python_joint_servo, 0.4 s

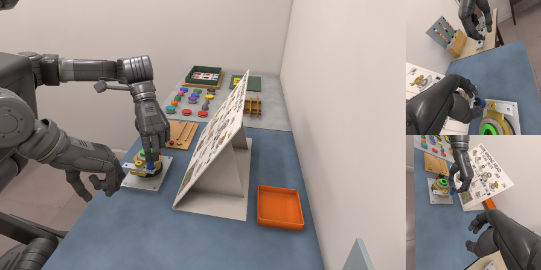R joints 121 80 -90 121 99 -70 9, 431 -288 163, 0 1 -100, 83 56 0, 22, tips 15 28 125, 24 65 125, 6 65 126, -10 40 66, -21 39 59. L joints 95 16 -71 94 79 -72 11, 494 -83 117, 1 1 -100, -42 91 0, 27, tips 15 -26 124, 23 -68 126, 6 -68 126, -10 -40 66, -21 -39 59. Torso joints 187. Base. Camera 619 -703 533, 2 87 -50, 100 -1 3
right.servo_j([2.113, 1.390, -1.573, 2.104, 1.734, -1.218, 0.158])
right.gripper.move(0.022)
right.move_thumb(0.015, 0.028, 0.125)
right.move_index(0.024, 0.065, 0.125)
right.move_middle(0.006, 0.065, 0.126)
right.move_ring(-0.010, 0.040, 0.066)
right.move_little(-0.021, 0.039, 0.059)
left.servo_j([1.650, 0.275, -1.239, 1.635, 1.378, -1.255, 0.200])
left.gripper.move(0.027)
left.move_thumb(0.015, -0.026, 0.124)
left.move_index(0.023, -0.068, 0.126)
left.move_middle(0.006, -0.068, 0.126)
left.move_ring(-0.010, -0.040, 0.066)
left.move_little(-0.021, -0.039, 0.059)
torso.move(0.187)
base.move(0.000, 0.000, 0.000)

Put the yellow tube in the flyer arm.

right.move_index(0.023, 0.065, 0.126)
right.move_ring(-0.010, 0.040, 0.065)
left.servo_j([1.693, 0.260, -1.206, 1.610, 1.416, -1.296, 0.196])
left.move_little(-0.022, -0.039, 0.059)
